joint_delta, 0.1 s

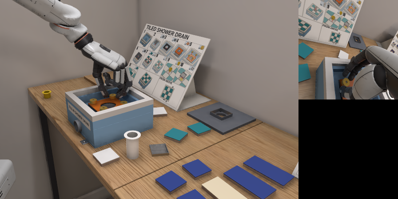R joints 32 5 117 -60 54 74, 453 -367 99, 0 0 -100, -2 -100 0, 26, tips 21 43 176, 34 90 178, 9 90 178, -14 57 94, -30 55 84. Torso joints 458. Base. Camera -486 -464 492, 91 -4 -41, -3 -100 1

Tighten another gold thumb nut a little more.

R501500502500496501494t500505500i500494500m500494500r500500500l501500499 B500500500
